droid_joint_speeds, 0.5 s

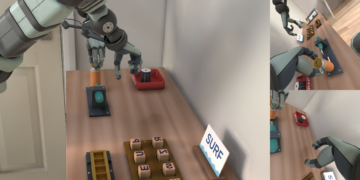R joints 150 43 41 131 48 5 -21, 456 -187 993, 0 0 -100, 98 18 0, 45, tips 13 10 104, 20 68 105, 5 68 105, -9 33 56. L joints 134 16 21 100 -14 -37 -80, 475 67 936, -1 0 -100, 4 100 0, 40, tips 13 -14 104, 20 -66 105, 5 -67 105, -8 -34 52. Torso joints 687. Base. Camera -70 -1038 1415, 50 75 -43, 84 -54 3

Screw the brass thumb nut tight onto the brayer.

[0.00, 0.00, 0.00, -0.01, 0.00, 0.00, 0.00, 0.44, 0.000, 0.000, 0.000, 0.000, 0.000, 0.000, 0.000, 0.000, 0.000, 0.000, 0.000, 0.000, 0.34, -0.23, 0.22, 0.70, 0.86, 1.43, 2.00, 0.50, 0.000, 0.000, 0.000, 0.000, 0.004, 0.000, 0.000, 0.003, 0.000, 0.000, -0.001, 0.003, -0.001, 0.000, 0.000, 0.000]
